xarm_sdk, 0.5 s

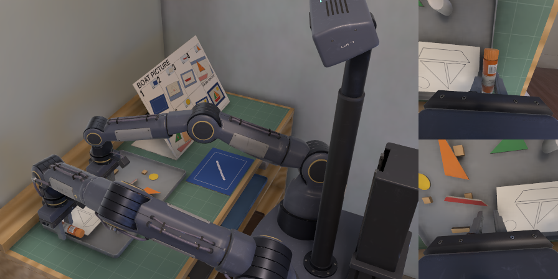R 650 19 28, 0 -1 -100, 0 100 -1, 23. L 650 222 30, 0 1 -100, -1 100 1, 23. Base. Camera -156 877 1053, 37 -71 -60, -89 -45 -1
right.set_servo_cartesian([650.2, 19.3, 27.9, -179.5, -0.1, 179.9])
right.set_gripper_position(177)
left.set_servo_cartesian([650.1, 222.1, 29.5, 179.5, -0.1, -179.6])
left.set_gripper_position(174)
base.move(0.0, 0.0, 0.0)

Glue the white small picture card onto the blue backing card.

right.set_servo_cartesian([619.8, -18.5, 71.2, -179.9, 0.0, 179.9])
right.set_gripper_position(185)
left.set_servo_cartesian([619.2, 176.2, 72.9, 180.0, -0.1, -179.8])
left.set_gripper_position(0)
base.move(0.1, -0.1, 0.0)
